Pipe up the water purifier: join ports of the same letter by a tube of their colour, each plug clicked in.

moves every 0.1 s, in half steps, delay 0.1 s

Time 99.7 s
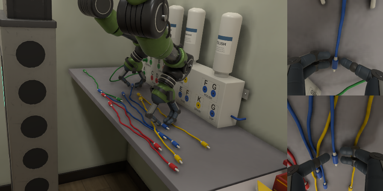C519 R525602479509599491584497554021t500481629i512518631m488518631e500506425 L494602582503599512400503500020t500519629i512482631m488482631e455505523

hold
Rt500500501
Rt500503501i500495500m500495500 Lt500497501i500505500m500505500
Rt500504501 Lt500496501
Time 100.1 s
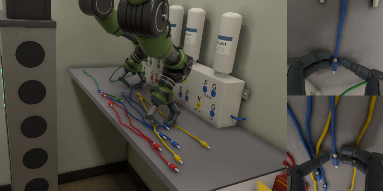C519 R525603479509599492584497554020t500481629i512519631m488518631e500505426 L494603582503599512400503500020t500519629i512482631m488482631e456505524

Ri500495500m500495500 L501504498i500506500m500505500
Rt500504501i500495500m500495500 Lt500496501i500505500m500505500
Rt500504501i500495500m500495500 Lt500496501i500505500m500505500
Ri500495500m500497500 Lt500496501i500505500m500505500
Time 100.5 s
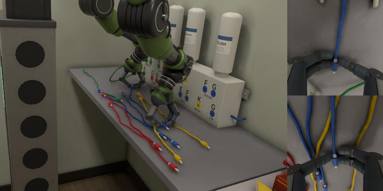C519 R525603479509599492584497554011t500485628i512513631m488513631e500505426 L494603582503599512400503500010t500514629i512487631m488487631e456505524

Rt500498501i500495500m500500499 Lt500502501i500505500m500500499
Ri500495500 Li500505500
Ri500495500 Li500505500
Ri500495500 Li500505500
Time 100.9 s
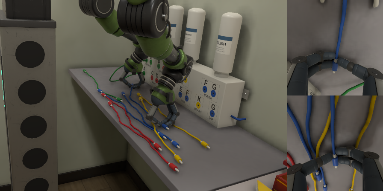C519 R525603479509599492584497554008t500486628i512508631m488513631e500505426 L494603582503599512400503500006t500513629i512492631m488488631e456505524

R499504497i500495500 Lt500501501i500505500
Ri500495500 L496504498i500505500
Ri500499500 Lt500498499i500502498m500502499
Rt500504498i500497498m500496498 Lt500493496i500505496m500506497
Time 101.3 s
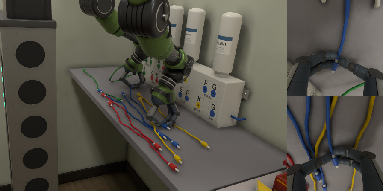C519 R526603479509599492584497554006t500485628i512504631m488513631e500505426 L494603582503599512400503499006t500514629i512496631m488487631e456505524

Rt500509495i500493495m500492496 Lt500488493i500508494m500510495
Rt500513493i500491494m500489495 Lt500488493i500509494m500510495
hold
hold
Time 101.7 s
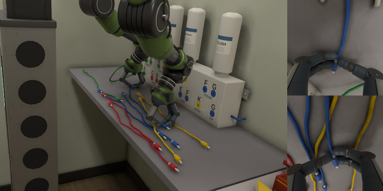C519 R525604479509599492584497554003t500487627i512504629m488511630e500505426 L494604582503599512400503499002t500512627i512496629m488489630e456505524

Ri500491495
Rm500490495
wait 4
R497498497 L497496497
R496480498 L497480497
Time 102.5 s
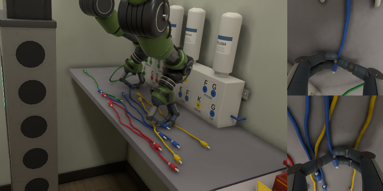C519 R526604479509599492584497554003t500488627i512504629m488511630e500505426 L494604582503599512400504499002t500512627i512496629m488489630e456505524

R496462498 L498462495t500491495i500508496m500508496
R497456501t500507496i500493496m500493496 L498454495t500495498i500505498m500505498
R498462499i500493497 L498460495t500497499i500504499m500504499
R498476499t500505497i500495497m500494497 L499474497m500504498
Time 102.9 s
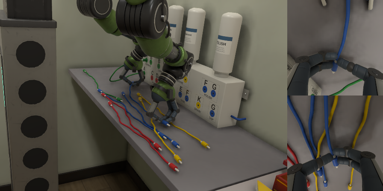C519 R525599479509599492584497554003t500488627i512503630m488511630e499506424 L494599582503599512400503499002t500512627i512496630m488489630e453505521

Rt500504499i500496498m500496498 Lt500496498
Lt500495498
hold
Rt500505498
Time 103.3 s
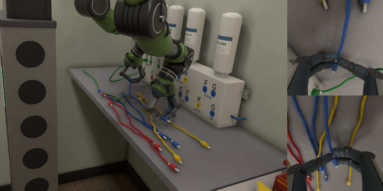C519 R525596479509599492584497554004t500487628i512504630m488511631e498506423 L494596582503599512400503500003t500513628i512496630m488489630e452506520

hold
R500492496503496497500i500495497 L500482496500502500500i500505497
R503480493506490492500 L503454493501504498500
R508464488511484485500 L509432486502506496500
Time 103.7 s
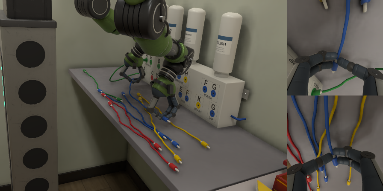C519 R525596479510599492584496554004t500487628i512504630m488511631e498506422 L494596582503599512400503500003t500513629i512496631m488489630e452506520

R513450486516478481500 L513424482500508496500
R516438481520472481500 L515428476501510494500t500494497m500505498
R520428481524468482500 L519434473501512494500t500493496i500506496m500506497
R522422481524466482500t500506497m500495497 L521438470503512495500t500494497i500506497
